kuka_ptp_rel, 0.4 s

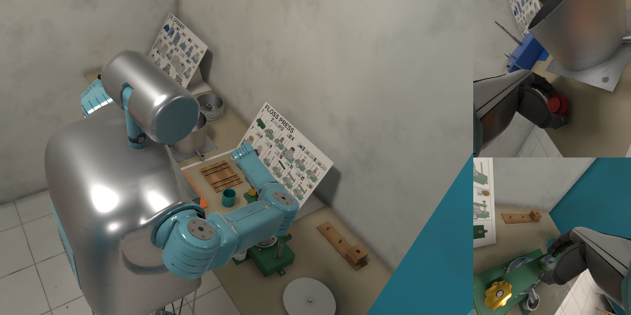R joints 71 -6 -96 70 46 -108 138, 459 -7 208, 1 0 -100, 48 -88 1, 44, tips 15 17 124, 24 76 126, 6 77 126. L joints 22 66 -72 73 16 -44 123, 315 595 17, 0 1 -100, -40 -92 -1, 47, tips 15 -13 124, 24 -75 125, 6 -75 125. Torso joints 435. Base. Camera -200 -653 1264, 45 58 -68, 84 -53 10

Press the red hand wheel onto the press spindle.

R: PTP_REL {A1 5.80, A2 5.66, A3 -0.81, A4 11.55, A5 3.09, A6 0.08, A7 -4.30}
R: GRIP(43.6)
L: PTP_REL {A1 0.56, A2 4.92, A3 0.59, A4 15.94, A5 -3.09, A6 -6.99, A7 -1.91}
L: GRIP(32.6)
